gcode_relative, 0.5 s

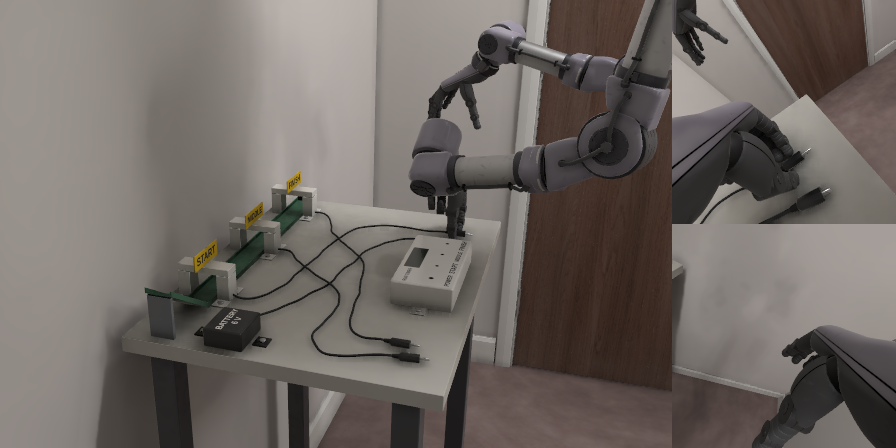R 584 -215 133, 0 0 -100, 100 0 0, 96, tips 15 -12 123, 26 105 124, 5 106 125, -16 106 122, -40 102 103. L 401 126 15, -4 -1 -100, -31 95 0, 20, tips 15 -29 125, 22 -64 126, 5 -64 125, -11 -40 66, -27 -37 59. Base. Camera -185 1342 556, 54 -76 -37, -81 -58 0

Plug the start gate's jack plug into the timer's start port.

T2 G91 G1 X0.0 Y-0.4 Z-0.3 A0.0 B0.0 C0.0 S0.0
T2 M100 (thumb) 0.0 -3.7 0.0
T2 M100 (index) -0.6 5.2 -0.1
T2 M100 (middle) 0.0 7.2 0.0
